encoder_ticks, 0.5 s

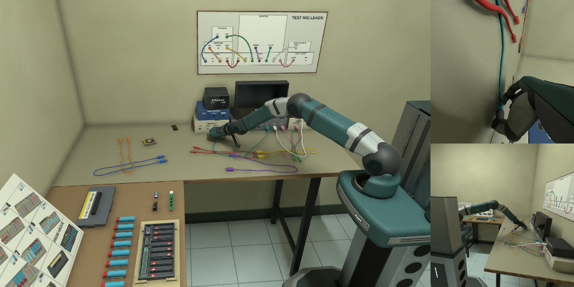R joints 53 70 62 -13 -64, 526 -668 826, -9 -78 -61, 99 -13 3, 4, tips 18 33 106, 19 59 108, 6 44 65. Torso joints 606. Base. Camera 696 769 1633, -10 -85 -51, -99 10 2
2656,2842,2751,1897,1324,4,18,33,106,19,59,108,6,44,65,606,0,0,2048

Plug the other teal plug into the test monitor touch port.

2626,2699,2898,1904,1333,0,19,40,103,20,51,103,6,45,63,606,0,0,2048
